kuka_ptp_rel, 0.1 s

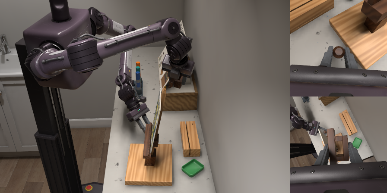R joints 119 29 -108 80 -68 46 69, 545 -57 488, -9 47 -88, 98 -10 -16, 42. L joints 33 54 -100 114 18 -42 -122, 368 99 87, 57 -29 -77, -46 -89 0, 26. Torso joints 914. Base. Camera 742 -1183 1161, -24 80 -55, 97 26 -4

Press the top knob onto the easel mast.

R: PTP_REL {A1 1.08, A2 -1.60, A3 -1.67, A4 -0.10, A5 -0.73, A6 2.50, A7 -3.87}
R: GRIP(32.6)
L: PTP_REL {A1 -0.06, A2 -0.16, A3 -0.03, A4 -0.28, A5 0.06, A6 0.12, A7 0.01}
L: GRIP(0.4)
SET_torso({t1 1.3})
